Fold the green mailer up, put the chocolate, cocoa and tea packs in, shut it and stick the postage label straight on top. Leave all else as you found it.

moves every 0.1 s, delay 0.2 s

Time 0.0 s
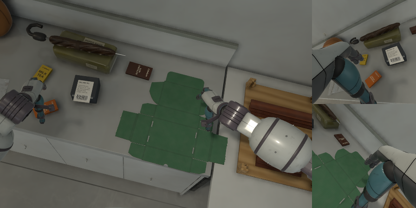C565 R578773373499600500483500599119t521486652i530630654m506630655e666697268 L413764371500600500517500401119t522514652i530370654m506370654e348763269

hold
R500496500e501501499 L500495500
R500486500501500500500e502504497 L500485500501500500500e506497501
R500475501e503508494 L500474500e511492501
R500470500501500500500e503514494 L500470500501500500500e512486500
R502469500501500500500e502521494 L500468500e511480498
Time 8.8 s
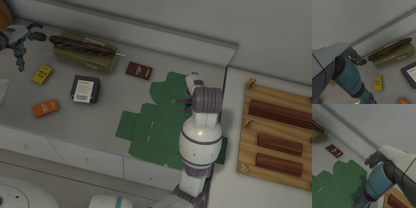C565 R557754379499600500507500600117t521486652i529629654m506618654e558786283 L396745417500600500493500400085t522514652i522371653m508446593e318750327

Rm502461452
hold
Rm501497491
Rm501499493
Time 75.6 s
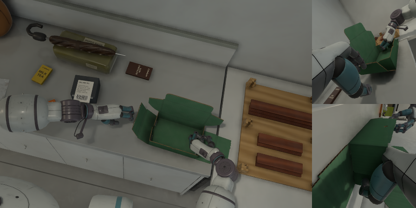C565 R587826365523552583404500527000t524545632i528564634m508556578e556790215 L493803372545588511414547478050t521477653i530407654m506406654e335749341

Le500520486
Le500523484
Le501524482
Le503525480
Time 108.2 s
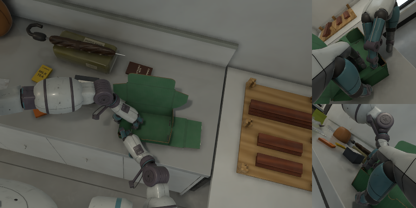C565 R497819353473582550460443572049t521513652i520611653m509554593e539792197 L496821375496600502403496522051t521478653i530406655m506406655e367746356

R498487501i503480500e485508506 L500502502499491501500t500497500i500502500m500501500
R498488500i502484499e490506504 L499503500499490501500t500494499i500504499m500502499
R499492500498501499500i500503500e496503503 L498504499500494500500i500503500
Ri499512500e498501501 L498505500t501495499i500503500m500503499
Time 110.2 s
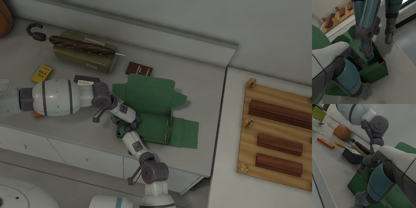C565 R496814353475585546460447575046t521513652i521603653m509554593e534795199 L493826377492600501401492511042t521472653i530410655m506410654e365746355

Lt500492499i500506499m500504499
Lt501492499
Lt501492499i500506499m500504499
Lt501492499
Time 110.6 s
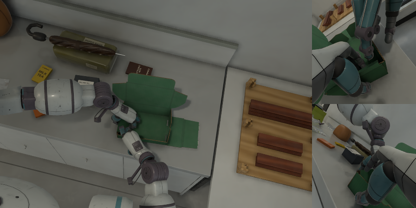C565 R496814353475585546460447575046t521513652i521603653m509554593e534795199 L493826377490599501401490511039t521470653i530411654m506411654e366746356

hold
hold
R500500499
hold
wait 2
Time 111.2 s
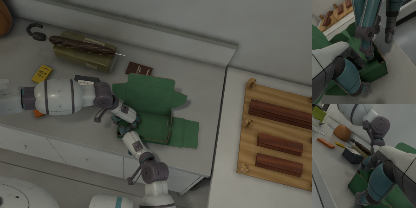C565 R496814353475585546460447575046t521513652i521603653m509554593e534795199 L493826377490599501401490511039t521470653i530412654m505411654e367745356

R511484492t501502496i500497494
R522469485500498498500t502506490i502494488
R527469487501494494500t503509484i503491484e542480496
R528480495501490490500t502510485i503491488e551478507
R530487503501488487500t501510490i502491494e557476516
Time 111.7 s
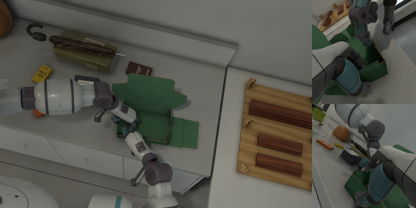C565 R503806350476585546457448574037t522518646i523597644m509554593e544789197 L493826377490599501401490511038t521470653i530412654m505411654e367745356

R531490508502487486500t500505496i500497498e557474520
R531494508501487487500t500501499i500497500e552473520 L499502500500500500500
R532493509501487487500i500498500e547473521
R532493509502487487500t500501500 L500499500
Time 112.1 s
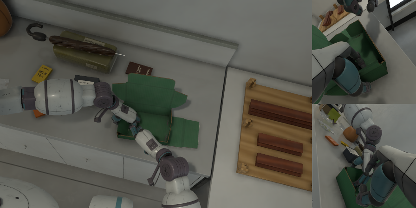C565 R516801351484588545436456563023t524528633i525588635m509554593e567779205 L493826377489599500401490511038t521470653i530412654m505412654e367746356

R531497509501488487500t500501500
R530499512501488487500t500504499i500497499m500500499
R529503516501488486500t500501500i500499500m500500501
R525510519501488486500t500501500i500499500m500500501
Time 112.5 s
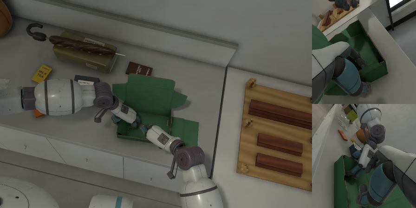C565 R530798356493589546418468548022t524528633i525586635m509554593e583767214 L493826377489599501401489511038t521470653i530412654m505412654e367745356

R521515521501488487500t500501500i500501500m500500501
R518518522502487487500t500501500i500501500
R516519523502488487500e509497531
R516521524501490488500e504501531
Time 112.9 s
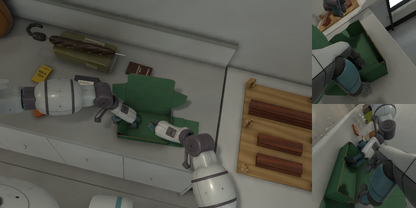C565 R540803364502588548406485531019t524530633i525585635m509554593e592762227 L493826377489599501401489511038t522470653i530412654m505412654e367745356

R516521524501492490500
R511513516501495494500
hold
hold
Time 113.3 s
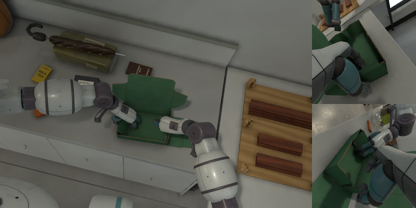C565 R547811375508586551401499517019t524531633i525586635m509554593e592762238 L493826377489599501401489511038t522470653i530412654m505412654e367745356

hold
hold
hold
R501509505t500503500i500497500
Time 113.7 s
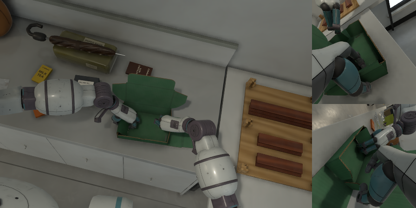C565 R547812375509586551401500516019t524531633i525586635m509554593e592762238 L493826376489599501401489511038t521470653i530412654m505412654e367745356

R503517510t500502500i500498500m500500499
R504520512t501508498i501493498m500500497
R504519512t500501500i500498500m500500499
R503519512t500502499i500497499
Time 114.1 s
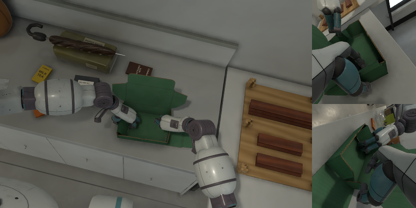C565 R548816378509586551401500516016t524533633i526583635m509554593e590765241 L493826377489599501401489511038t521470653i530412654m505412654e367745356

R503518511499501500500t500506498i501493498m500500497
R502511507t500500501i500501501m500500501
R501504502500500500500
Rt500496502
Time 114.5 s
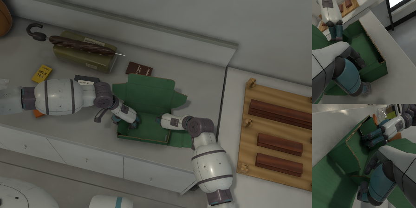C565 R549824383509586550401500517007t524538631i527577633m509554590e587769245 L493826377489599501401489511038t522470653i530412654m505412654e367745356

Rt500500501i500498501
Rt500504500i501495500
Rt500505500
Ri501495500
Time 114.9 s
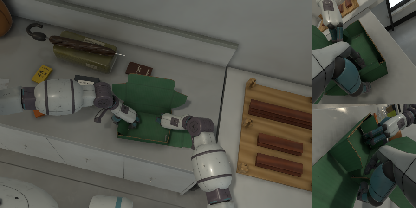C565 R549825383509586550401500517011t524535634i526580636m509554593e587769245 L493826377489599501401489511038t522470653i530412654m505412654e367745356

Rt500498500i500495500
Ri500495500 Lt500491499i499506499m501504500
Ri500495500
Ri501495500
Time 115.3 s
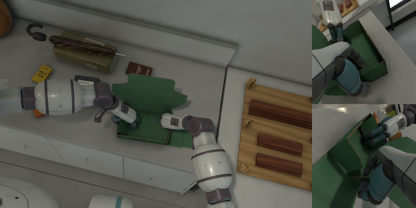C565 R549825383509586550401500517006t524538634i527573635m509554593e587769245 L493826377489599501401489511038t521470653i530412654m505412654e367745356

Ri501495500
Rt500503499i500499499
Rt500509497i500496497m500500498
Rt500503500i500499500m500500501
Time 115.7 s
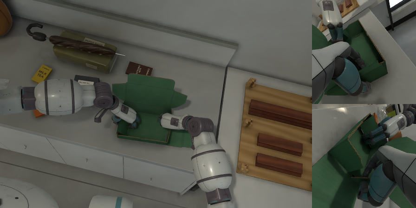C565 R549824383509586550401500517004t524536634i528567636m509554593e587769245 L493826377489599501401489511038t521470653i529412654m506412655e367745356

Rt500504499i500498499m500499500
Rt501511496i501492496m500499497
Rt502519491i503485491
Rt502520490i503485491m500499496
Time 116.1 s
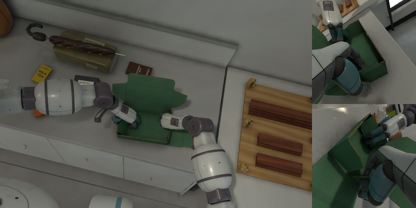C565 R549825383509586550401500517000t524540633i528566634m509554593e587769245 L493826377489599501401489511038t521470653i529412654m506412655e367745356

Rt503521489i503485491m500500496 Lt501494499i500505499m500503499
Rt503521490 L500500500500500499500t500498500i500502500m500501500
Rm500500496 L500500500500500498500t500501500i500499500m500500499
Ri503485490m500500496 L501500499m500499500
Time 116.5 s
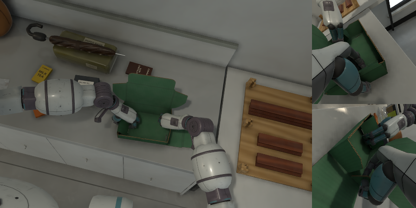C565 R549825383509586550401500517000t524542633i529562633m508556590e587769245 L493826377489599501401489511038t521469653i529411654m506412655e367745356

L501500499500499498500t500502500
L501499500500499498500i500499500
Rm500500496 L500500500500500498500t500504500i500498500m500498500
L501499500500500498500t500508500i500493500m500494499
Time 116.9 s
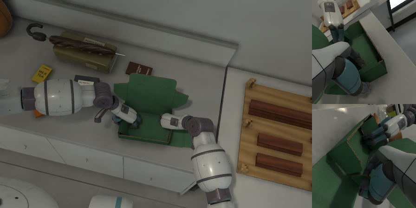C565 R549825383509586550401500516000t525543633i529562633m508558587e587769245 L494826377492600501401492510041t521471653i529409654m506410655e366746355

R500501500501500500500 L501499499t501503500i500498500m500499499
R499507494507500499500i503484489m500500497 L502493500499500499500t501504500i500496500m500497499
R498511489514500497500 L501487500i500497500
R498511489517500497500 L500483500t500503500
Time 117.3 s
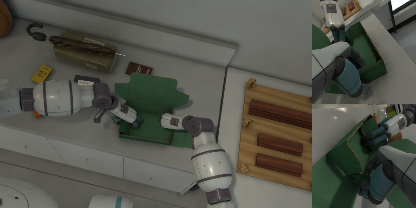C565 R549825383508585552401500516000t525544633i529562634m508558584e587769242 L495825376494600501401494510052t521476653i529404655m506405655e365746355

R499506495517500497500t502519489m500499498 L498484499i501499500
R500504498517500496500 L498490501t500501500m500503499
R500504500517501496500 Li501501500m500504499
R500504500517501496500m500499498 Li500502500m500505499
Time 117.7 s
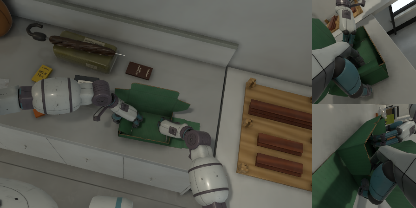C565 R548826380511570570401499516000t524544633i529562634m508557581e582773229 L495819376495600500401495510059t521479653i530400655m506400655e364744356

R501503500516500497500 Li500503500m500506499
R501503500511500498500 Lm500507499
R501502501505501498500 Li500503500m500507499
Li500503500m500507499
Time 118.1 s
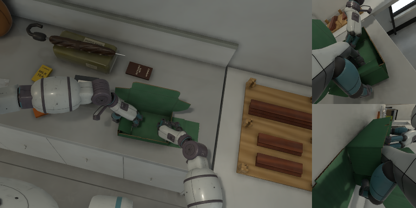C565 R548826380513553584401499516000t523544633i529563634m508556579e574779222 L495819376494600500401494511058t521479653i530401655m506402655e364744356

R501502501 L499500500
Lm500507499
hold
Li500502499m501506498
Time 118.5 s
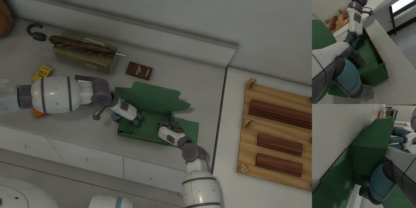C565 R548826380514551585401500517000t523544633i529563634m508556578e574779222 L495819377494600500401494511055t521479653i530402655m505404655e364744356

Lm501506498
L500501500t500504500i499498500m501502498
L501504500500500499500t500507500i499492500m500497499
L503506501t500510500i500488500m500492499
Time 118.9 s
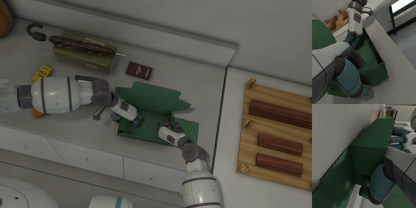C565 R548826380514551585401499517000t523544633i529563634m508556578e574779222 L495819376494600500401494511054t521479653i530404654m506405654e365744356

L504507501500500499500i500492500m500491500
Ri503483488 L504507501m500492501
L504508501500500499500t500502500i500501500m500496501
L505506501t500502500i500501500m500498501
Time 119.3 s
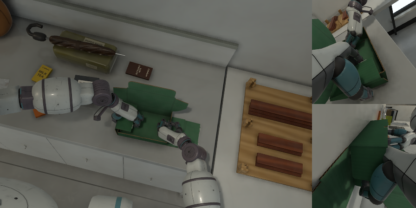C565 R548826380515551585401500517000t523544633i529562634m508556578e574779222 L496821377495600500401496511074t521489653i530393654m506397654e366746355

L504503500500500499500t500505500i500497500m500496500
L503501500t500508500i500493500m500492500
L502501500500500499500t501511500i500490500m500490500
L502501500t501514499i500489500m500489500
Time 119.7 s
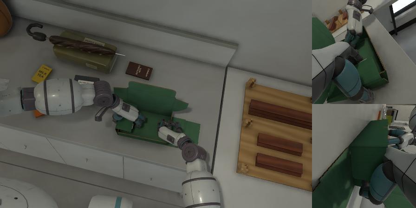C565 R549826380515551585401500517000t523544633i529562634m508556578e574779222 L497823377497600500401497511083t521495653i529392654m506392654e367747355

L502500500500500499500t501511499
Lt500507499
L502500500500500499500
Rt505518490i504483487 L502500500t500498501
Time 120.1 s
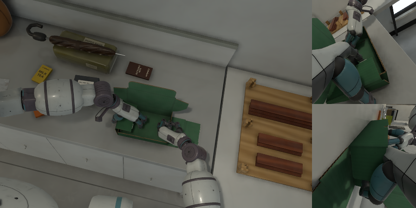C565 R549826380515551585401500517000t523544633i529562634m508556578e574779222 L498823377498600500401498511110t522510652i530380654m506380654e367748354

L502500500t500496501
L502500501500500499500t500494501
L503500500t500493501
L500498501500499498500t500496501i500498500m500497500
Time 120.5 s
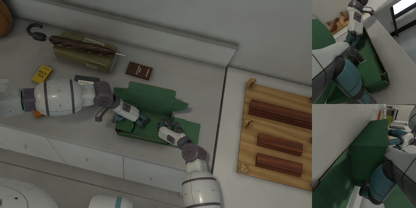C565 R549826380515551585401500517000t523544633i528562634m508556578e574779222 L499823377499600500401499511111t522511652i530379654m506380654e367748354

L493492502500497496500
L485488503499496494500t499498501i500498500
L482486503499496493500t499500500e470498494
L482486504499495493500
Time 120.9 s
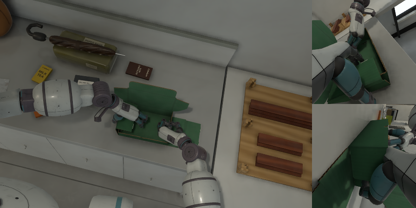C565 R549826380515551585402500517000t523544633i528562634m508556578e574779222 L498821377504600500400504508109t522506653i530377654m506377654e361748352

L482484504500493493500t500501500
L482483504500492492500
L481483503500492492500
L481483504500493492500
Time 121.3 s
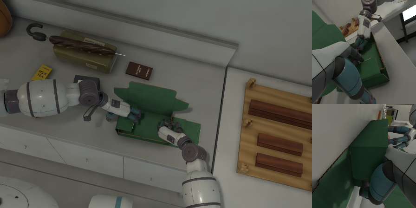C565 R549826380515551585401500517000t523544633i528562634m508556578e574779222 L490814379514599501401514499110t521507653i530377654m506377654e348748348

L482483504500493492500
L483482503500492492500t500497500i500504500m500503500
L484476502501491492500t500494500i500507500m500506500
L483473501501491491500t500491500i500510500m500509500
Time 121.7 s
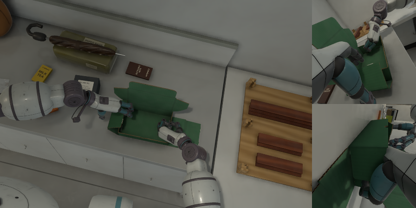C565 R549826380515551585401500517000t523544633i528562634m508556578e574779222 L483806380526597503404526489110t521507653i530377654m506377654e335749341

L480477499502491491500t500490500i500510500m500511500
L476487496502491491500t500495500i500506500m500505500
L472502492502491490500t500496500i500505500m500505500
L475511492502492492500t500500499i500501500m500501500
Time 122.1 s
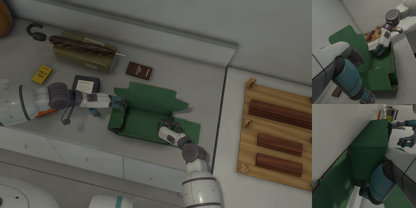C565 R549826380515551585401500517000t523544633i528562634m508556578e574779222 L475796380537592510410538477088t521496654i530389654m506388654e323750331

L486510495501495495500t500497500i500503500m500502500
Lt500501500i500501500
Lt500499500
Lt500495500i500502500m500501500
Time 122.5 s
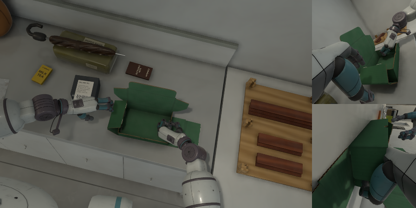C565 R549826380515551585401500517000t523544633i528562634m508556578e574779222 L467798377545588516417547470083t522494653i529392654m506390654e316755320

L499501500t500499500i500499500
Lt500499500i500499500m500501500
Le501504497
L501501500e504514491
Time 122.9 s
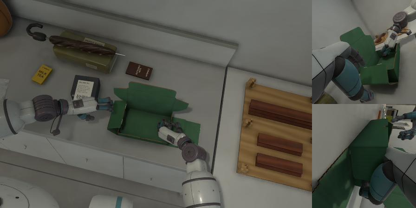C565 R549826380515551585401500517000t523544633i528562634m508556578e574779222 L467798378544588516417547470080t522492653i529393654m506391654e316755320

Le506521486
Le507523484
Le508523483
Le510524482
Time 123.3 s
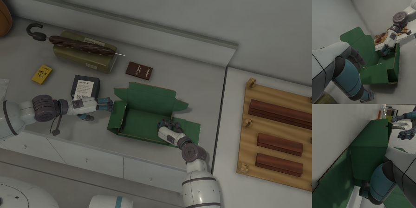C565 R549826380515551585401500517000t523544633i528562634m508556578e574779222 L467798377544588516417547470080t522492653i529392654m506391654e318762315

Le511525481
Le513525481
Rt505518491i504483486 Le513523482
hold
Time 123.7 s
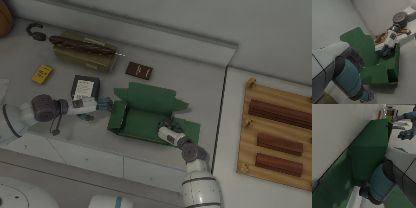C565 R549826380515551585401500517000t523544633i528562634m508556578e574779222 L467798377544588516417547470080t522492653i529392654m506391654e323772308

hold
hold
hold
R502502500503501500500 L502503503501501499500t500499500i500502500m500501500
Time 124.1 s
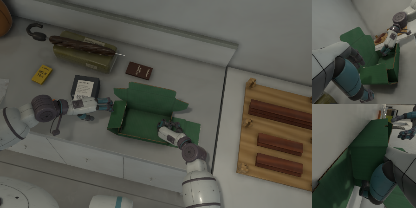C565 R549826380515551585401500517000t524544633i529562634m508556578e574779221 L467798377544588516417547470080t522492653i529392654m506391654e324775305

R503502500505503499500 L503506505501501497500t500495500i500505500m500505500
R504502499506504498500 L503508506501501496500t500492500i500508500m500508500
R505502499507504498500 L503508506501501497500t500490500i500510500m500510500
L503508506501502497500t500489500i500510500m500511500
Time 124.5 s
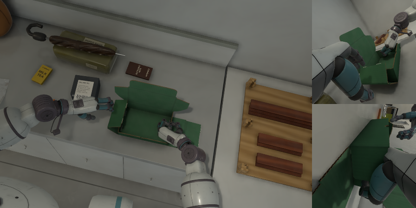C565 R550826380518547586402500521000t524544633i529562634m508556578e572781220 L468800379547586516418550471072t522488653i529396654m506396655e325775306

L503507506501502496500t500497500i500505500m500505500
R501505500504500499500 L503508507501501496500t500498500i500504500m500505500
L504508507501501497500t500498500m500502500
L504507506501502497500t500501500i501500500m500501500
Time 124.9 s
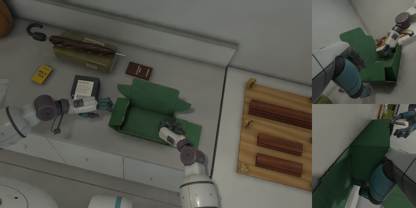C565 R551825380521546586403500524000t524544633i529562634m508556578e571781218 L469803382552584517420555474055t522481653i529405654m506405655e325774307

L503506506501501497500t500496500i500503500m500502500
L502505504t500499500i500501500m500501500
L501502502500500499500t500498500
Li500499500m500499500
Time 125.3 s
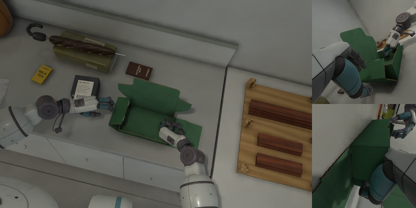C565 R551826380521546586403500524000t524544633i529562634m508556578e571781218 L471806384556581517422558476050t522478653i530408654m506408654e326775307

hold
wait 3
L501499501
hold
hold
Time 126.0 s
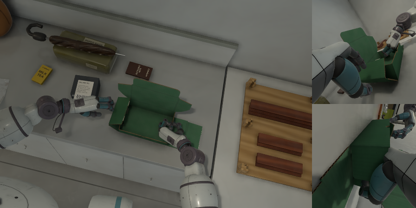C565 R551826380521546586403500524000t524544633i529562634m508556578e571781218 L471806384556581517422558476051t522478653i530407654m506407655e326775307

hold
R500504500498500501500 L494493481499499503500
R502503500490501503500 L489486462498498507500e480496483
R503501500487502504500 L497487452498498509500e491507477
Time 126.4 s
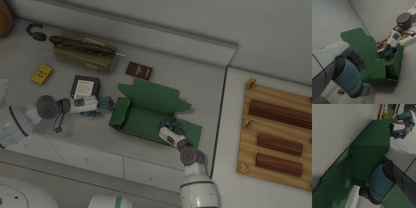C565 R551826380521550584403500524000t524544633i529562634m508556578e573779219 L470805381555582516422557475051t522478653i530407654m506407655e325774307

R503501499485503505500 L512494453497498508500e510520478
R504502499484503505500 L529501461497498508500e529530483
R505502500484503505500 L540507468497498509500
R505503500489503503500 L545511472497498509500
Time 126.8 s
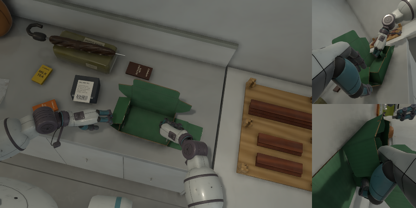C565 R552826379520567571404500528000t525544633i529562633m508556578e579775226 L473802362544589515416546471051t522478653i530407654m506407655e327781298

R503503500 L545514472497498509500
L543518472498498508500
L540522472498498508500
L537527471498498509500
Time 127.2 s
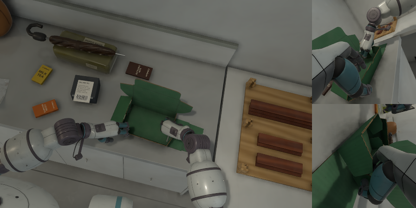C565 R553827379520574564405500530000t525544633i529562633m508556578e581774229 L492808351532594512412534466051t522478653i530407654m506407655e349794295

L533527475498498508500
L523518493499498505500
R501503500500500500500e497503499 L513507512
R501503500505500498500 L507500524500500500500
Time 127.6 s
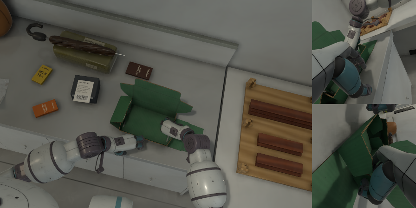C565 R553827379520574564405500530000t525544633i529562633m508556578e581774229 L505819342522597509410524462051t522478653i530407654m506407655e366801291

R500503500510500496500t503518492i504482486 L505500523
R500503499513500496500 L504500515
R500503499514500496500
R500503500514500495500
